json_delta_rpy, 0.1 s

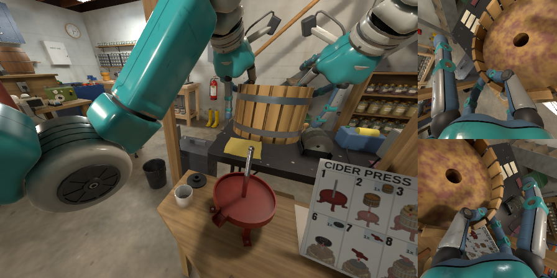R 548 -106 1177, 69 18 -70, 26 -97 0, 2, tips 0 -8 123, 76 0 122, 0 7 123, -75 0 122. L 549 54 1182, 68 -17 -71, -25 -97 -1, 2, tips 0 7 122, 82 0 119, 0 -9 123, -82 0 119. Base. Head 16 28. Camera 163 25 1234, 85 24 -47, 28 -96 0

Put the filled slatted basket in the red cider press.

{"right": {"position": {"x": 0.5, "y": -0.2, "z": -0.3}, "grip": 0.00}, "left": {"position": {"x": 0.8, "y": -0.2, "z": -0.4}, "rotation": {"roll": 0.0, "pitch": 0.1, "yaw": -0.1}, "grip": 0.00}, "base": {"forward": 1.1, "left": 0.2, "turn_left": -0.2}}
